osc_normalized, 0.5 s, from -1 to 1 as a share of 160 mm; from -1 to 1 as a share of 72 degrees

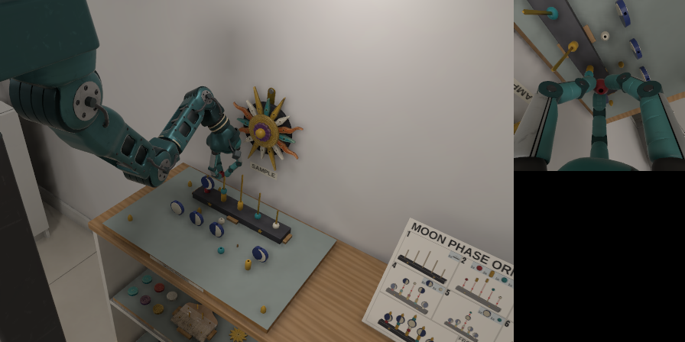R 578 14 189, 0 0 -100, -45 89 0, 14, tips 0 -13 152, 14 8 152, -13 8 151. Base. Camera -302 -552 952, 72 37 -58, 50 -86 8

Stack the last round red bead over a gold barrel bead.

[0.193, -0.285, 0.122, 0.000, 0.004, 0.052, 0.99, 0.000, 0.000, 0.000, 0.000, 0.000, 0.000, 0.000, 0.000, 0.000, 0.000, 0.000, 0.000]
